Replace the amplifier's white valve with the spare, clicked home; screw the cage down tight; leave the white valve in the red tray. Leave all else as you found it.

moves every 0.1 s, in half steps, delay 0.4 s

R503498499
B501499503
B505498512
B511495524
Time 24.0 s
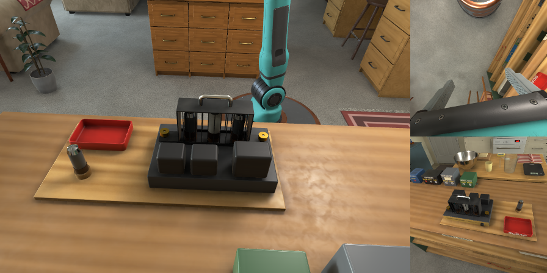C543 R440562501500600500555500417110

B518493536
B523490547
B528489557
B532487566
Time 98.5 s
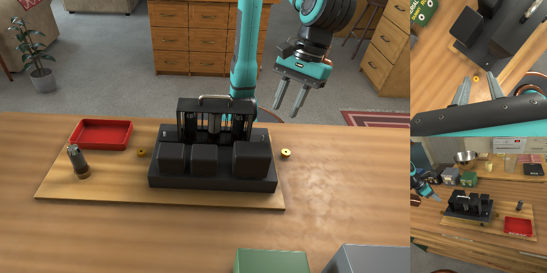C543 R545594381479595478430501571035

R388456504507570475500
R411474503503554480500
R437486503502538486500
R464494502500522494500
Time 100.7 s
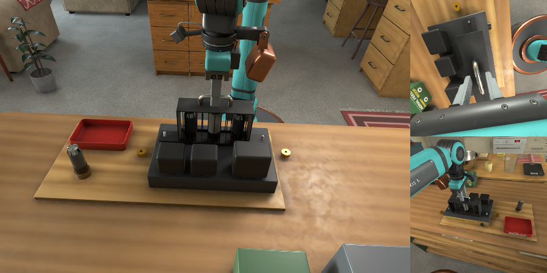C543 R506589382500600500504500600031

hold
hold
hold
hold
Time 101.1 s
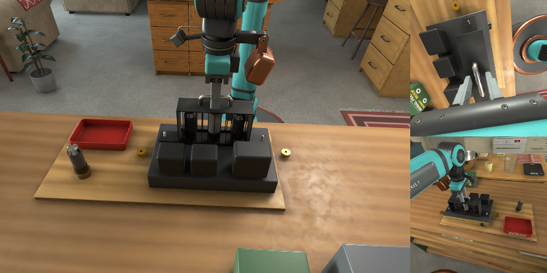C543 R506590382500600500504500600031

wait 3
R500494502
R500488502
R500478502
R500462502
R500440502
R500414502
R500388502
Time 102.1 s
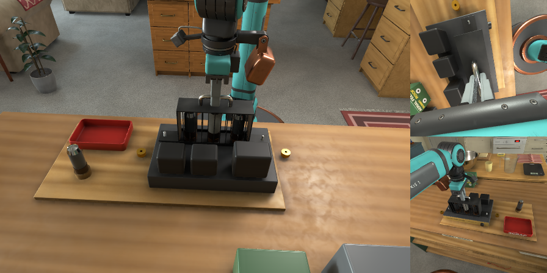C543 R506590382500600500504500600009

R502372500
R502368492
R501376480
R498406456
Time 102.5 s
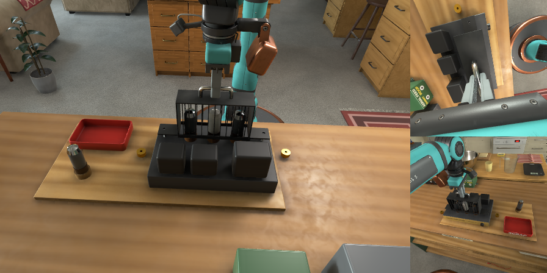C543 R506582382500600500504500600009

R497440432
R496484404
R497518384
R497544374
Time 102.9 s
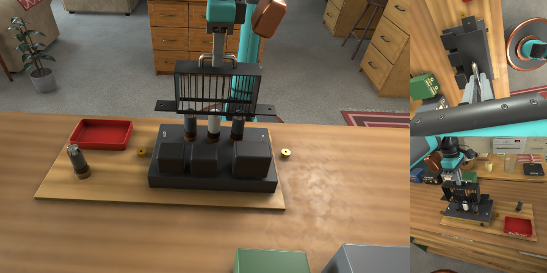C543 R506565381500600500504500600009

R497556370
R496560368
R496562368
R499564370
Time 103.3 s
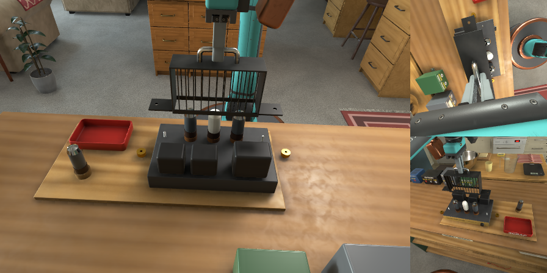C543 R505557367500600500504500600009

R497568376
R498578394
R496590416498498500500
R500604444
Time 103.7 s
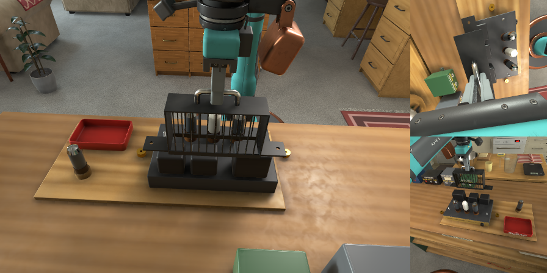C543 R504566346500600501504499600009

R501614470
R502612488
R500600498
R500574502
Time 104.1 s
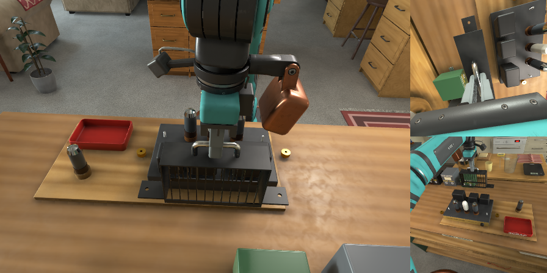C543 R504579327500600500504500600009

R500550502
R500526502
R500512502
R500504502
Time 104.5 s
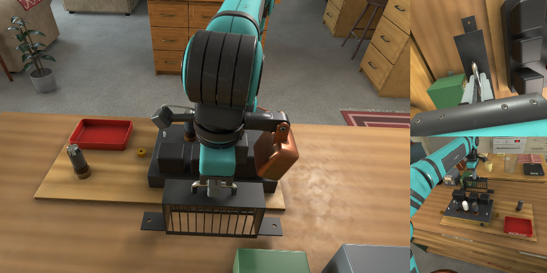C543 R504597323500600500504500600009

R502500502500500500540
R502500502500500500540
R502500502500500500535
hold
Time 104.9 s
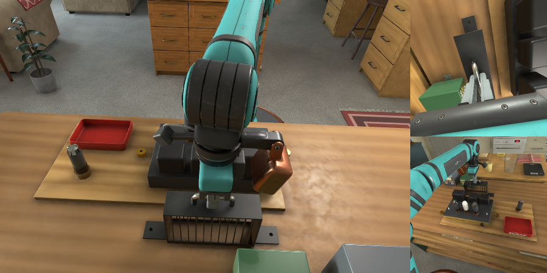C543 R504604323500600500503500600009

hold
R500498502
hold
hold
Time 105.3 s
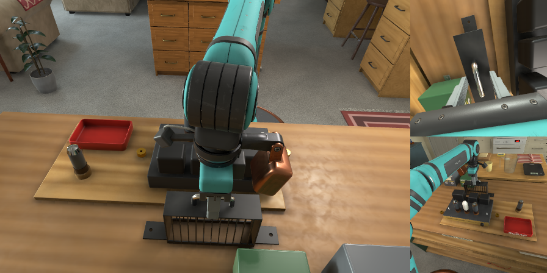C543 R504605323500600500503500600050

R500484502
R500466504
R500438508
R501416516
R501400536
R502398562
R503414598
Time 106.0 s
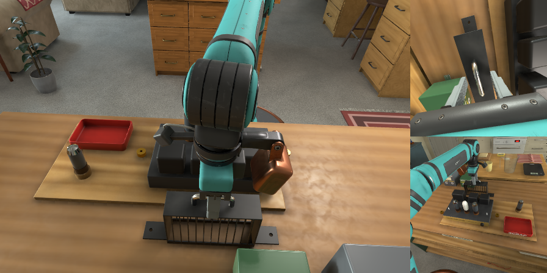C543 R504603323500600500503500600050

R504438626
R505466648
R505488658
R507506664
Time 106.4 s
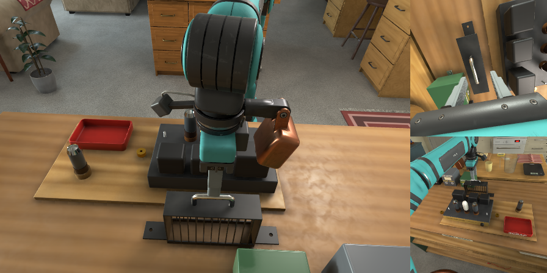C543 R504590327500600500503500600050

R507518662
R507524650
R504524632
R503520602
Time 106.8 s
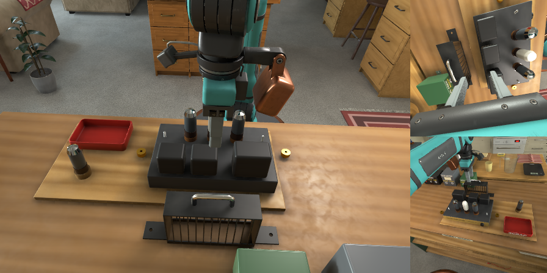C543 R505582345500600499503501600050

R504514572
R503506542
hold
hold
